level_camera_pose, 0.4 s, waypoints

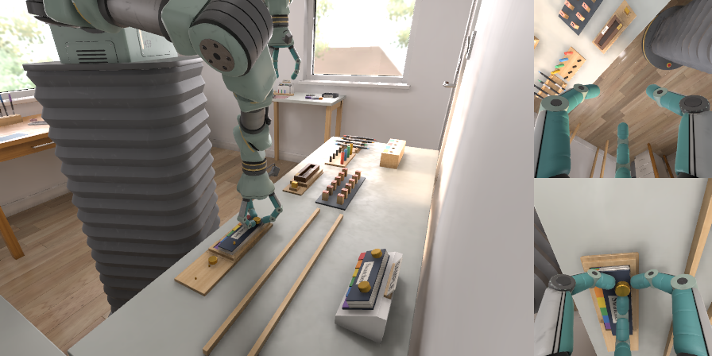R -37 432 640, 0 100 0, 42 0 -91, 25, tips 0 -21 132, 18 10 133, -18 10 132. L 44 106 1059, 1 100 0, -71 0 -70, 75, tips 0 46 146, 39 -23 146, -39 -23 146. Base. Camera 460, -1 43 90, 100 3 0
R491608410500600500542500409025t500500500i500500500m500500500 L511526515501600500429500430075t500500500i500500500m500500500 B500500500

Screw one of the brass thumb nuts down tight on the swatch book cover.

R490608410499600500599501488025t500501500 L511526515501600500429501430075i501500500m499500500
